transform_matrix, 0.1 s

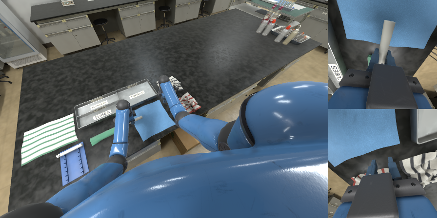R 612 -228 855, 0 -1 -100, 100 -1 0, 34. L 511 74 852, 0 0 -100, -99 -10 0, 22. Base. Head -21 59. Camera 94 -24 1625, 48 -19 -86, -36 -93 0
right matrix: 0.014 1.000 0.003 0.612 1.000 -0.014 -0.006 -0.228 -0.006 0.003 -1.000 0.855; gripper: 0.034
left matrix: 0.104 -0.995 0.000 0.511 -0.995 -0.104 0.001 0.074 -0.001 0.000 -1.000 0.852; gripper: 0.022
base: 0.000 0.000 0.000
head: -0.372 1.030

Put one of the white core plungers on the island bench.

right matrix: 0.014 1.000 0.003 0.612 1.000 -0.014 -0.005 -0.228 -0.005 0.003 -1.000 0.855
left matrix: 0.130 -0.992 0.000 0.518 -0.992 -0.130 0.001 0.040 -0.001 0.000 -1.000 0.849; gripper: 0.015
base: 0.000 0.000 -0.001
